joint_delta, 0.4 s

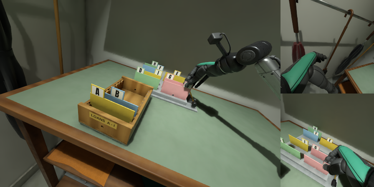R joints 142 101 -84 114 75 -82 56, 528 -487 104, 26 19 -95, 76 -65 7, 0, tips 15 39 125, 21 53 126, 4 52 125, -13 50 122, -27 49 109. L joints 118 111 -19 127 116 -89 89, 365 320 294, 51 -58 -63, -75 -67 1, 96, tips 15 12 123, 21 -106 124, 4 -106 125, -13 -107 122, -28 -104 102. Torso joints 37. Base. Head -33 9. Camera 284 -51 256, 68 -54 -51, -49 -84 24

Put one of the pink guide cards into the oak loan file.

R528410584417520391479501t500508498i500495499m500498499r500498499l500500500 L500500499500500500500500 B500500500 E501500
